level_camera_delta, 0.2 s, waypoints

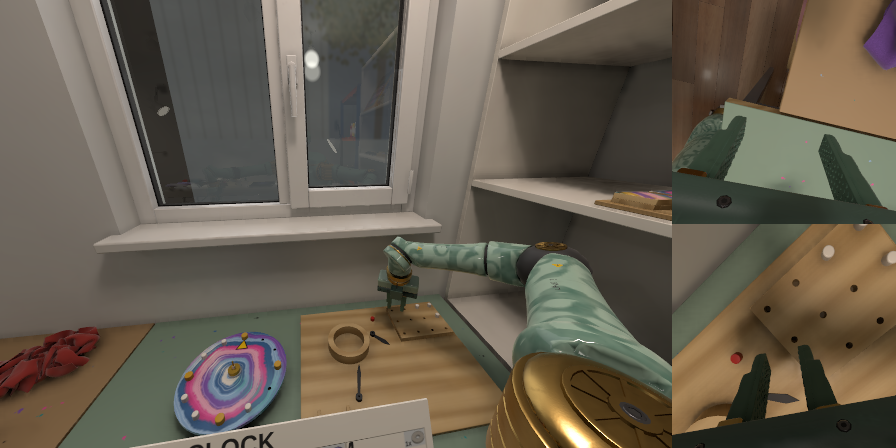R 188 485 572, 8 98 20, 94 0 -35, 28. L -566 393 -1, 0 100 -1, -17 1 99, 70. Base. Camera 575, 0 35 94, 100 0 0

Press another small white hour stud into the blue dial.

R549503534496500502500 L500500500501500499500 B500500500
